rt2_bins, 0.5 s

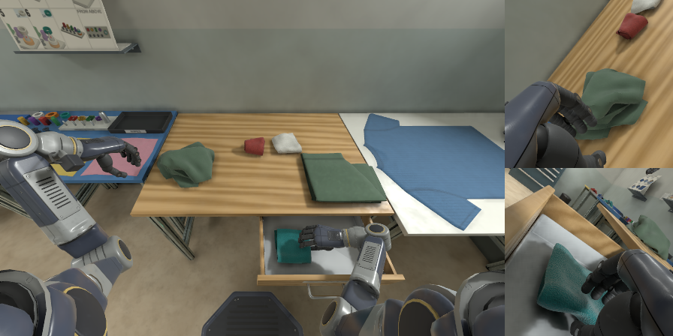R 338 -211 37, 7 45 -89, 12 88 46, 34, tips 15 22 124, 21 71 126, 4 71 125, -13 72 122, -28 74 110. L 460 366 354, 8 -4 -100, -90 42 -9, 30, tips 14 -25 124, 21 -69 125, 4 -69 125, -13 -70 122, -28 -72 109. Base. Head 0 49. Camera 111 1 756, 66 0 -75, 0 -100 0

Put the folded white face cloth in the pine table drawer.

0 125 103 149 116 130 121 164 128 128 128 128 128 128 128 128 128 128 128 128 128 128 128 128 128 128 128 128 128 176 128 128 128 128 128 128 128 128 128 128 128 128 128 128 128 128 128 128 128 128
